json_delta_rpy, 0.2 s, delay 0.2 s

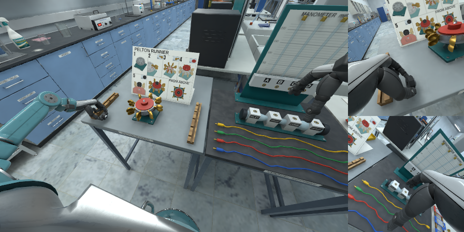R 497 -222 1147, 0 0 -100, 100 0 0, 96, tips 15 -12 123, 21 106 124, 4 106 125. L 429 546 886, 6 -43 -90, -99 -16 1, 18, tips 16 -24 124, 16 -69 126, 6 -45 63. Base. Camera 141 27 1367, 64 23 -74, 34 -94 0

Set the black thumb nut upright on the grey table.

{"left": {"position": {"x": 0.1, "y": -1.4, "z": -0.2}, "rotation": {"roll": 7.5, "pitch": 1.4, "yaw": 0.1}, "grip": 0.02}}
